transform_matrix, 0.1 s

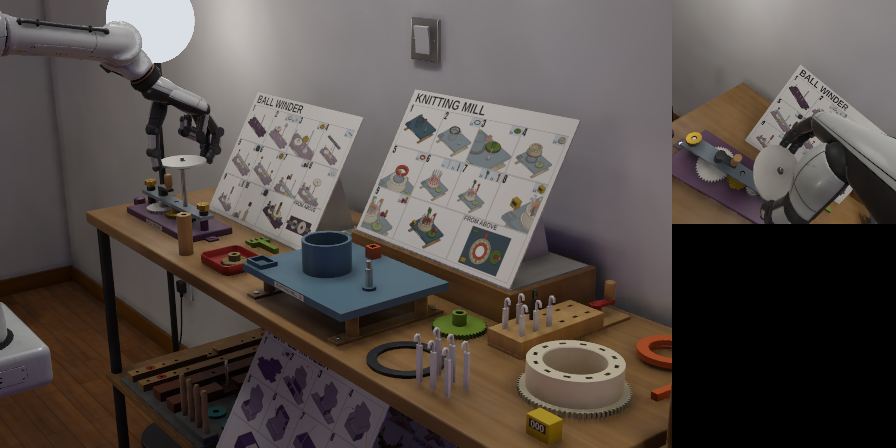R 593 146 160, 1 1 -100, 100 1 1, 97, tips 21 6 176, 34 125 178, 9 124 178, -15 61 79, -31 60 72. Base. Camera -296 -1737 638, 54 79 -30, 82 -57 -2
matrix: -0.008 1.000 0.006 0.593 1.000 0.008 0.008 0.146 0.008 0.006 -1.000 0.160; gripper: 0.097; thumb: 0.021 0.006 0.176; index: 0.034 0.125 0.178; middle: 0.009 0.124 0.178; ring: -0.015 0.061 0.079; little: -0.031 0.060 0.072
base: 0.000 0.000 0.000

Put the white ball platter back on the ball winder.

matrix: -0.008 1.000 0.007 0.593 1.000 0.008 0.009 0.146 0.009 0.007 -1.000 0.120; gripper: 0.082; thumb: 0.022 0.027 0.177; index: 0.033 0.113 0.178; middle: 0.009 0.114 0.177; ring: -0.014 0.060 0.080
